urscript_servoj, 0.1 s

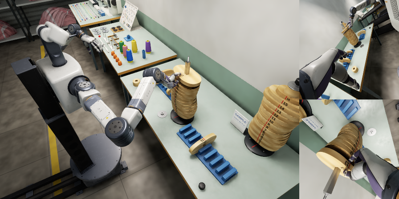R joints 81 95 -65 121 76 -56 -150, 536 -444 367, 100 5 -3, -3 2 -100, 13, tips 16 27 125, 17 66 125, 6 45 63, -10 43 56, -22 42 51. L joints 7 68 26 130 121 -78 -25, 354 252 334, 12 -32 -94, -32 88 -34, 96, tips 15 12 123, 21 -106 124, 4 -106 125, -13 -107 122, -28 -104 102. Torso joints 594. Base. Camera -110 -998 998, 44 58 -69, 76 -65 -6
servoj([1.4086, 1.6638, -1.1429, 2.1175, 1.3344, -0.9737, -2.6228]) # right
rq_move(220) # right
set_thumb([0.016, 0.027, 0.125]) # right
set_index([0.017, 0.066, 0.125]) # right
set_middle([0.006, 0.045, 0.063]) # right
set_ring([-0.010, 0.043, 0.056]) # right
set_little([-0.022, 0.042, 0.051]) # right
servoj([0.1231, 1.1890, 0.4525, 2.2624, 2.1097, -1.3675, -0.4444]) # left
rq_move(0) # left
set_thumb([0.015, 0.012, 0.123]) # left
set_index([0.021, -0.106, 0.124]) # left
set_middle([0.004, -0.106, 0.125]) # left
set_ring([-0.013, -0.107, 0.122]) # left
set_little([-0.028, -0.104, 0.102]) # left
set_torso([0.594])
set_base([0.000, 0.000, 0.0000])

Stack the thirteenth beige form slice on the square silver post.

servoj([1.4051, 1.6823, -1.1467, 2.1364, 1.3355, -0.9653, -2.6164]) # right
rq_move(213) # right
set_thumb([0.016, 0.028, 0.124]) # right
set_index([0.017, 0.071, 0.126]) # right
set_middle([0.006, 0.045, 0.062]) # right
set_ring([-0.011, 0.042, 0.056]) # right
servoj([0.1252, 1.1913, 0.4503, 2.2628, 2.1105, -1.3656, -0.4433]) # left
set_base([0.000, 0.000, -0.0002])
